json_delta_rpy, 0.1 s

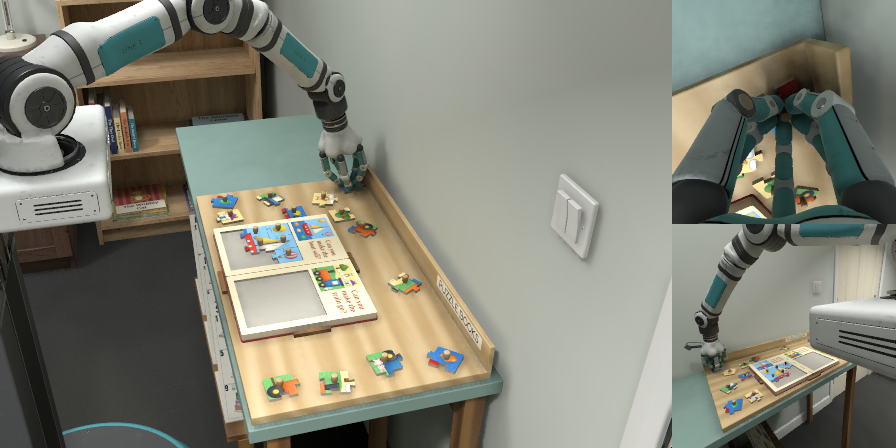R 704 327 42, 24 0 -97, 30 -95 7, 15, tips 0 -15 147, 14 -5 147, 9 12 147, -9 13 147, -14 -5 147. Base. Camera 228 -1215 911, 24 82 -53, 96 -27 1

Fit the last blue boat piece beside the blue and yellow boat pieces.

{"arm": {"position": {"x": -3.2, "y": 0.0, "z": -0.3}, "grip": 0.01}}
